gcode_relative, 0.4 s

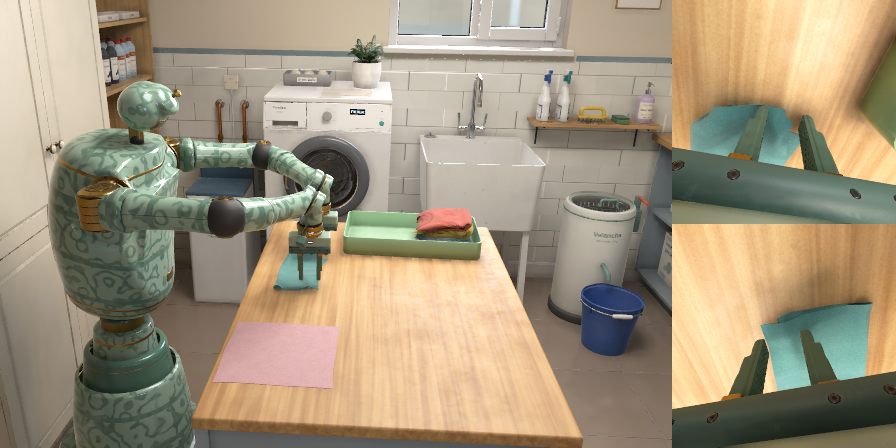R 567 -71 36, 0 0 -100, -100 -7 0, 36. L 577 140 20, 0 -1 -100, 100 -3 0, 34. Base. Camera 702 -1603 778, -4 93 -36, 100 5 1

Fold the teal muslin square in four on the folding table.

T1 G91 G1 X2.6 Y2.0 Z6.1 A0.2 B0.1 C12.9 S36.1
